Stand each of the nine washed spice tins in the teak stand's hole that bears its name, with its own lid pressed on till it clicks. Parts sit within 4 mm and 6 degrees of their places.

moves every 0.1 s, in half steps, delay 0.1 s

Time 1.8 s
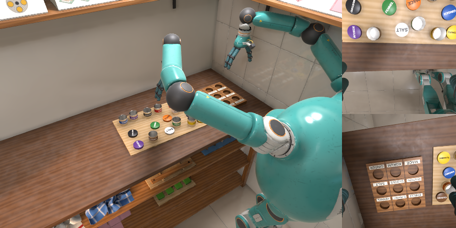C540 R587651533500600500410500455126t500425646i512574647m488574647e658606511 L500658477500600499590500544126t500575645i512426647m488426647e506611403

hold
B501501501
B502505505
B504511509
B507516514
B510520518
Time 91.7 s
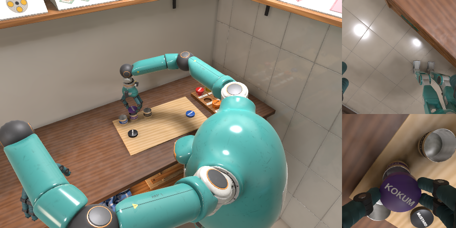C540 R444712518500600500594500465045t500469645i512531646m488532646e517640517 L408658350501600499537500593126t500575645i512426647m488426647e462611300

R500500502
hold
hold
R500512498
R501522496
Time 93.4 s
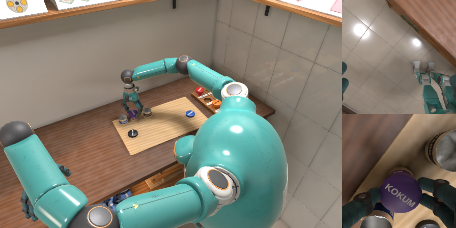C540 R443720519500600500594500465045t500469645i512531646m488533646e516645517 L408658350501600499537500593126t500575645i512426647m488426647e462611300

R500500500e500492500
R502482500e504482503
R506456503e513472506
R515430504
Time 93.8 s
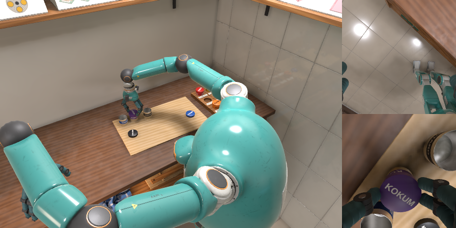C540 R444718519500600500594500465045t500469645i512531646m488532647e516643517 L408658350501600499536500593126t500575645i512426647m488426647e462611300

R545428507
R573440514
R588456522
R596470523
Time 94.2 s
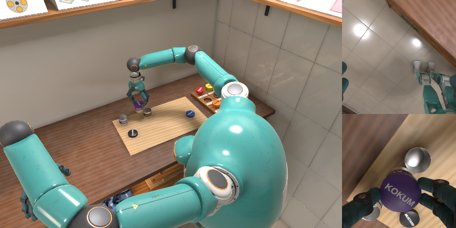C540 R455703521499600501594501465045t500469645i512531646m488532647e527634522 L408658350501600500537500593126t500575645i512426647m488426647e462611300

R600482522
R602490522
R602498522
R602500522
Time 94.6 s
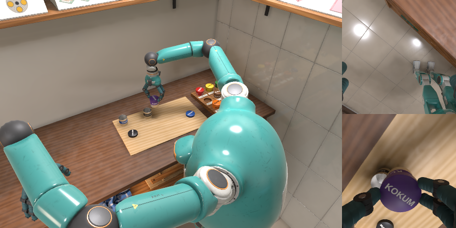C540 R477699526499600501594501465045t500469645i512531646m488532647e549630529 L408658350501600500537500593126t500575645i512426647m488426647e462611300

R600500522
R600502522
R602502522
R602500522
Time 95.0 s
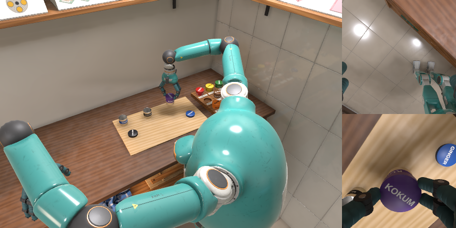C540 R500700531500600500594501465045t500469645i512531646m488532647e571627530 L408658350501600500537500593126t500575645i512426647m488426647e462611300

R601500524
R602500522
R600500522
R602500522e584494459
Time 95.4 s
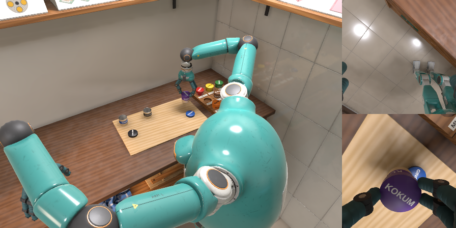C540 R522699536500600500594500465045t500469645i512531646m488532647e592624524 L408658350501600500537500593126t500575645i512426647m488426647e462611300

R602502522
R600502522
R602502522
R602500522e563498445
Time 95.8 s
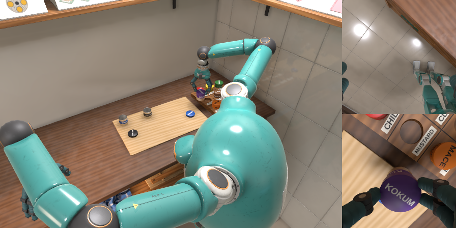C540 R545700541500600500594500465045t500469645i512531646m488532647e610622514 L408658350501600500537500593126t500575645i512426647m488426647e462611300

R600502522e555502446
R600506522e547500449
R600516522e540500454
R594526521
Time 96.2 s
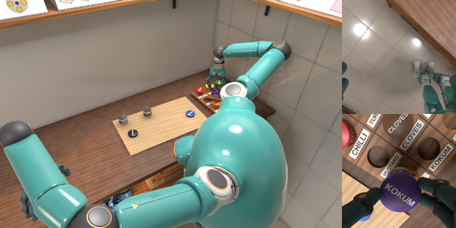C540 R568701546500600500594500465045t500469645i512531646m488532647e622622501 L408658350501600499536500593126t500575645i512426647m488426647e462611300

R578536519500500500500e512488476
R559538513i500481495m500480495e495474491
R535536510e486474502
R515530504e484480510
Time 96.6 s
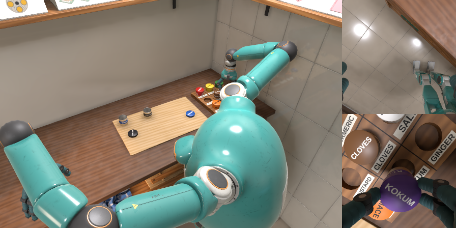C540 R583708550500600500594500465045t500469645i512531646m488532647e625619496 L408658350501600500537500593126t500575645i512426647m488426647e462611300

R506518501e489488508
hold
R500500500
hold
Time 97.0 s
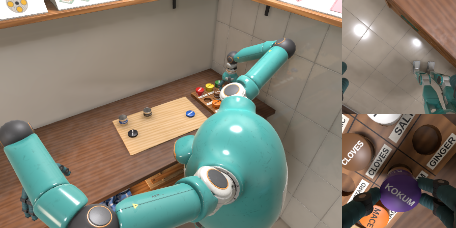C540 R585712550500600500594500465045t500469645i512531646m488532647e623617497 L408658350501600500537500593126t500575645i512426647m488426647e462611300

hold
R500508502
R502516502
R502520502
R500522500
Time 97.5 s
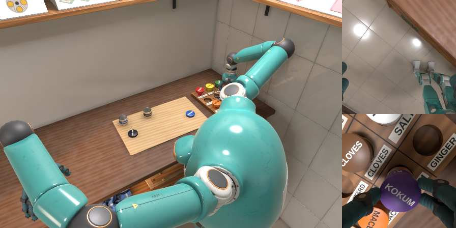C540 R585713550500600500594500465045t500469645i512531646m488532647e623617498 L408658350501600499537500593126t500575645i512426647m488426647e462611300

R500522500
R500520500
R500514500
R500510500
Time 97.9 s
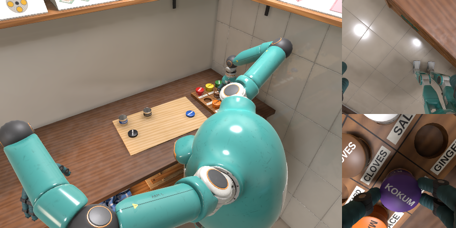C540 R585718550500600500594500465045t500469645i512531646m488532647e621618500 L408658350501600499537500593126t500575645i512426647m488426647e462611300

hold
R500502498
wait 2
Rt500511498i500490498m500490498
R500500498t500499500i500499500m500499500
Rt500499500i500502500m500502500
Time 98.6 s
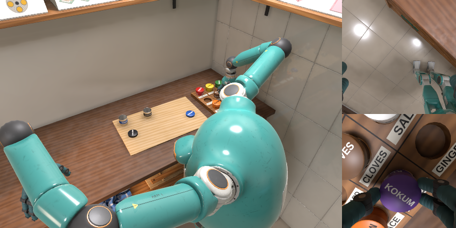C540 R585719550500600500594500465047t500468645i512531646m488532647e621618501 L408658350501600499537500593126t500575645i512426647m488426647e462611300

R498496500t500498500i500503500m500503500
R496486497t500498500i500504500m500504500
R489476494t500492500i500508500m500508500
R466474484t500491500i500508500
R441478474t500493500m500505500e493498503
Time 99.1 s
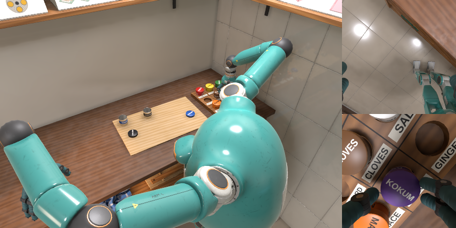C540 R584716550500600500594500465054t500464645i512535647m488537647e621617500 L408658350501600499537500593126t500575645i512426647m488426647e462611300

R419488465e485502516
R405496459e475502528
R402498456e468504537
R404500456e461508542
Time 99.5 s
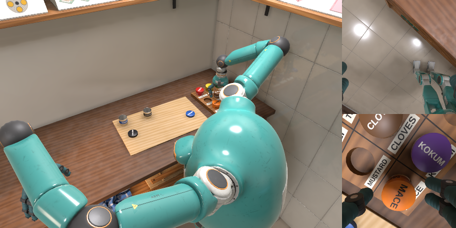C540 R567713542500600500594500465066t500458645i512541646m488541647e618617503 L408658350501600499536500593126t500575645i512426647m488426647e462611300

R402500456e456514548
R402500456e450518549
R400500456
R402502454
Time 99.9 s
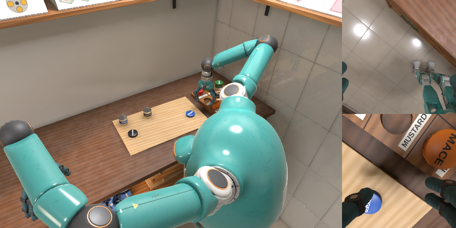C540 R545713533500600500594500465066t500458645i512541646m488541647e608619513 L408658350501600500537500593126t500575645i512426647m488426647e462611300

R402498456
R402498456500500500500
R402500456
R402500456
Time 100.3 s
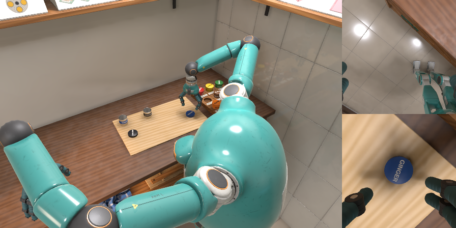C540 R523713522500600500594500465066t500458645i512541646m488541647e592624524 L408658350501600499537500593126t500575645i512426647m488426647e462611300

R400500456
R400500456
R402500454e395520512
R402498454
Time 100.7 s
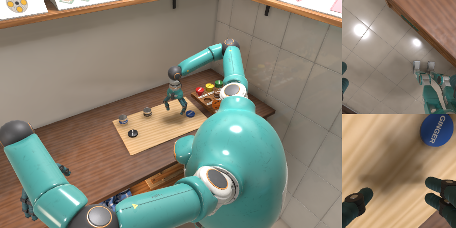C540 R501713513500600500594500465066t500458645i512541646m488541647e570631531 L408658350501600499537500593126t500575645i512426647m488426647e462611300

R404500456
R404500456
R402500456
R402500456
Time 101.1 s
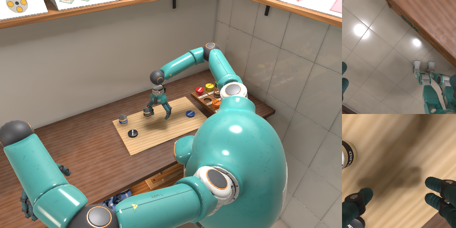C540 R480713503500600500594500465066t500458645i512541646m488541647e547635530 L408658350501600499536500593126t500575645i512426647m488426647e462611300

R402500456
R404500456
R415502460
R430504467e434506457
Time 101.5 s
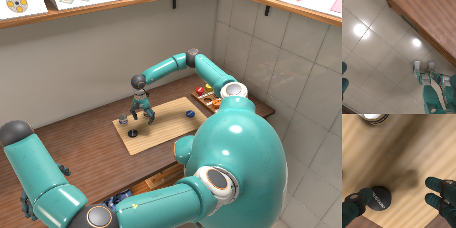C540 R458713493500600500594499465066t500458645i512541646m488541647e525640522 L408658350501600499537500593126t500575645i512426647m488426647e462611300

R449504476
R466504484
R483506493
hold
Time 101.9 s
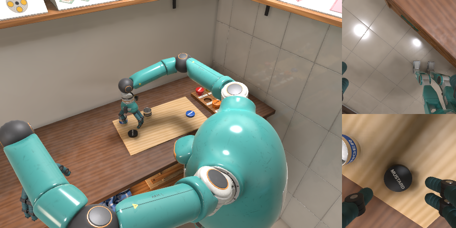C540 R446714487500600500594500465066t500458645i512541646m488541647e514641515 L408658350501600499537500593126t500575645i512426647m488426647e462611300

hold
hold
R502518500t500504500i500496500m500496500
R502538500i500497500m500497500
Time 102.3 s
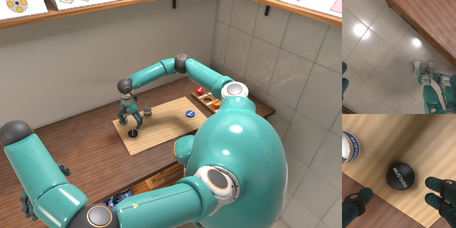C540 R445714487500600500594500465066t500458645i512541646m488541647e513642514 L408658350501600499537500593126t500575645i512426647m488426647e462611300

R500548502t500511499i500492500m500492500
R500546502t500503500i500498500m500498500
R500540500t500510498i500492499m500491499
R500534500t500497500i500501500m500501500
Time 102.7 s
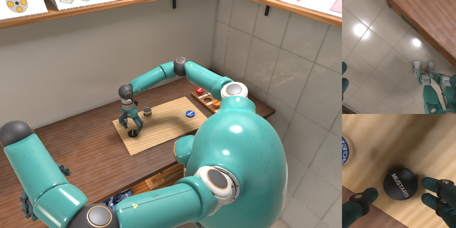C540 R445724487500600500594500465053t500465645i512536647m488536647e513646514 L408658350501600499537500593126t500575645i512426647m488426647e462611300

R500524500
R500514500t500494501
R500506500
hold
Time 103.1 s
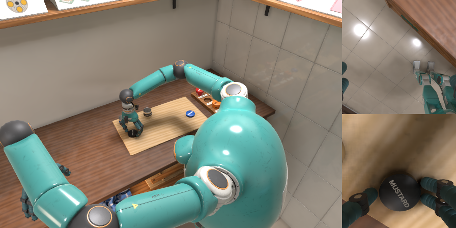C540 R445729487500600500594500465055t500463645i512536646m488536647e512649514 L408658350501600499537500593126t500575645i512426647m488426647e462611300

hold
Rt500504500i500496500m500496500
Rt500505500i500495500m500495500
hold
Rt500505500i500495500m500495500
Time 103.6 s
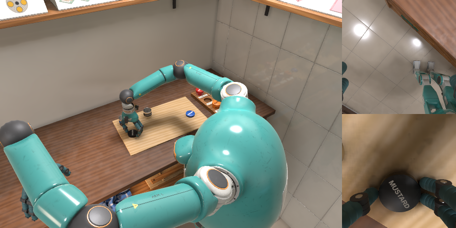C540 R445729487500600500594500465051t500465645i512533647m488534647e512649514 L408658350501600499536500593126t500575645i512426647m488426647e462611300

Rt500499500i500495500m500500499
Rt500504499i500497499m500497499
Rt500513497i500491498m500490498
Rt500523494i500486497m500484497
R500498500t500524493i500484496m500483496
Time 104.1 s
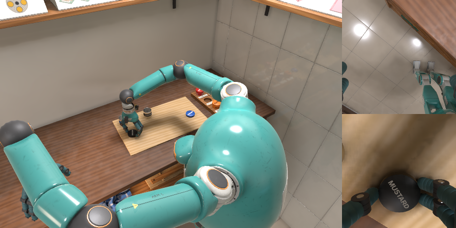C540 R445729487500600500594500465047t500467645i512531646m488532646e512649514 L408658350501600499537500593126t500575645i512426647m488426647e462611300

R500486500t500524493i500482496m500482496
R502470502m500481496
R506454511
R511446522
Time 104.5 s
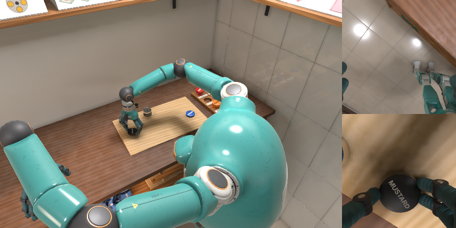C540 R445725488500600500594500465045t500468645i512530646m488532646e513648514 L408658350501600499537500593126t500575645i512426647m488426647e462611300

R520442542
R529446559
R535460572
R538476579
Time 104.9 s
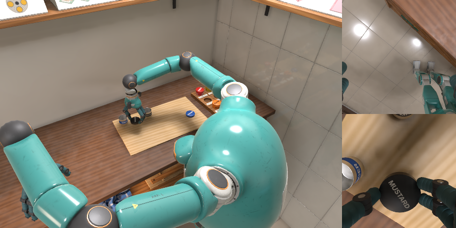C540 R450713498499600500594501465045t500468645i512530646m488532646e520641519 L408658350501600500537500593126t500575645i512426647m488426647e462611300

R540490581
R538496581
R535502574
R529504559
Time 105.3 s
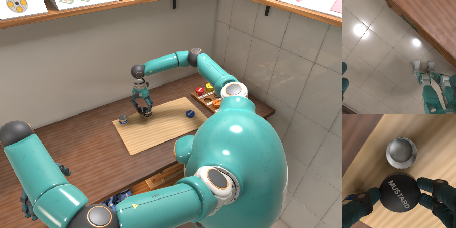C540 R459711516500600500594500465045t500468645i512530646m488532646e531639525 L408658350501600500536500593126t500575645i512426647m488426647e462611300

R521506544
R513504530
R506502513
Re500492500
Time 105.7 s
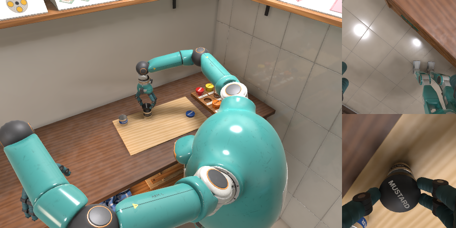C540 R463712525500600500594500465045t500468645i512530646m488532646e537639527 L408658350501600500537500593126t500575645i512426647m488426647e462611300

hold
R500500500
R500502500
R502512500
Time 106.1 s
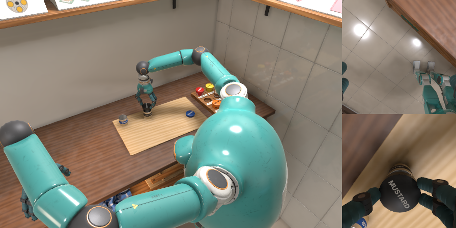C540 R463712525500600500594500465045t500468645i512530646m488532646e537638527 L408658350501600499536500593126t500575645i512426647m488426647e462611300

R502522500
R500522500
R500518500
R500518500
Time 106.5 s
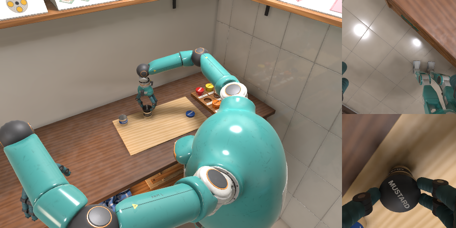C540 R463716525500600500594500465045t500468645i512530646m488532646e537640527 L408658350501600499536500593126t500575645i512426647m488426647e462611300

R500518500
R500520500
R500520500
R500516500
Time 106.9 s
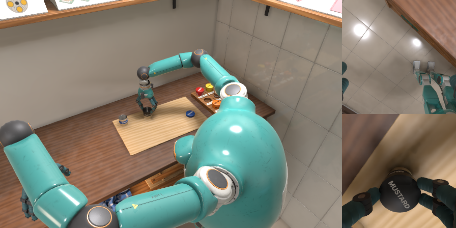C540 R463719525500600500594500465045t500468645i512530646m488532646e536642527 L408658350501600500537500593126t500575645i512426647m488426647e462611300

R500518500
R500518500
hold
hold
R504500501
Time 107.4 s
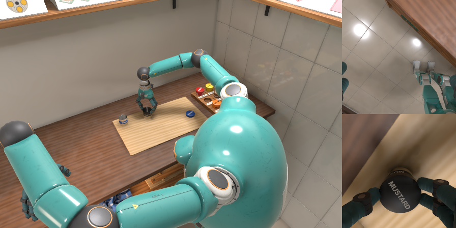C540 R463720525499600500594501465045t500469645i512530646m488532646e536642527 L408658350501600500537500593126t500575645i512426647m488426647e462611300

R512484502
R531472511
R552460518500498500500
R575464524
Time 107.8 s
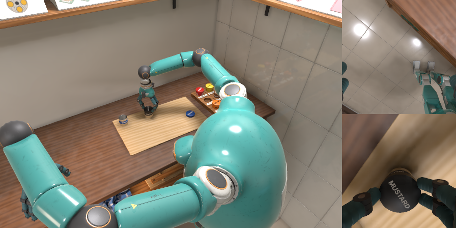C540 R466717526500600500594500465045t500469645i512530646m488532646e539640529 L408658350501600499536500593126t500575645i512426647m488426647e462611300

R590474531498498500500
R596486533498496500500
R596492535
R596496533
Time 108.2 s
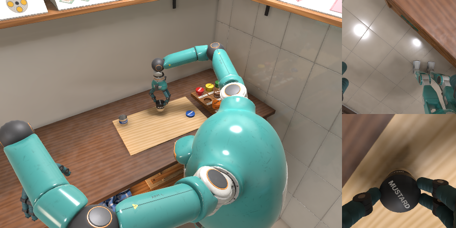C540 R485711532500600500594500467045t500469645i512530646m488532646e558635531 L408658350501600500537500593126t500575645i512426647m488426647e462611300

R596498533500498498500
R598500534
R598502534500498500500
R596502535500498500500
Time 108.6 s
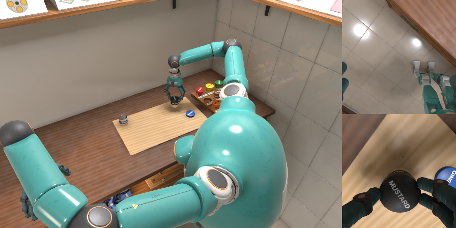C540 R507710540500600500595500468045t500469645i512530646m488532646e578629529 L408658350501600500537500593126t500575645i512426647m488426647e462611300

R596500533498498500500
R596500533498496500500
R598500534
R598502534500498498500e556482466
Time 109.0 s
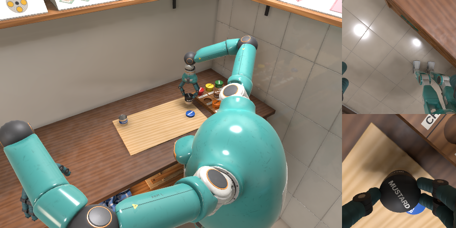C540 R528710547499600500596500471045t500469645i512530646m488532646e594623523 L408658350501600500537500593126t500575645i512426647m488426647e462611300

R594502533e552488468
R582502531500498500500
R569504525500498500500
R550506518
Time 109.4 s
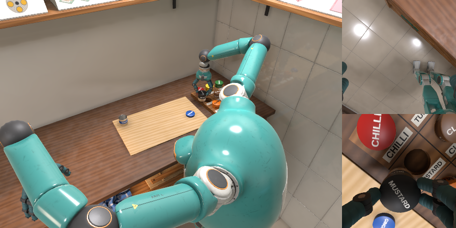C540 R549711555500600500596500472045t500469645i512530646m488532646e604620516 L408658350501600500536500593126t500575645i512426647m488426647e462611300

R533504511500498498500
R517502507
hold
hold
